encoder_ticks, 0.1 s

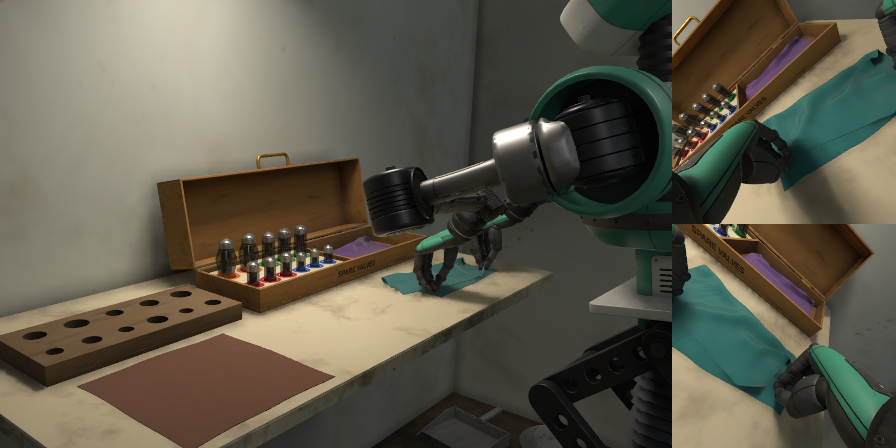R joints -51 115 27 119 38 -33 78, 482 -275 796, 0 1 -100, 99 11 0, 0, tips 15 40 122, 21 48 125, 4 47 124, -12 47 121, -28 49 110. L joints 77 17 -94 103 30 -85 92, 464 -58 796, 0 0 -100, -100 -1 0, 0, tips 17 -51 122, 21 -63 125, 4 -46 125, -13 -50 122, -27 -53 109. Torso joints 223. Base. Camera -275 1064 1209, 66 -72 -21, -73 -68 2
1469,3356,2357,3397,2476,1672,2933,0,15,40,122,21,48,125,4,47,124,-12,47,121,-28,49,110,2926,2243,974,3223,2391,1080,3098,0,17,-51,122,21,-63,125,4,-46,125,-13,-50,122,-27,-53,109,223,0,0,2048

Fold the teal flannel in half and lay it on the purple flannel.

1469,3357,2357,3397,2476,1672,2933,0,17,54,118,20,40,121,5,45,123,-12,51,121,-28,53,110,2926,2243,975,3222,2392,1081,3097,0,17,-62,116,20,-57,123,5,-41,123,-13,-51,122,-27,-54,109,223,0,0,2048
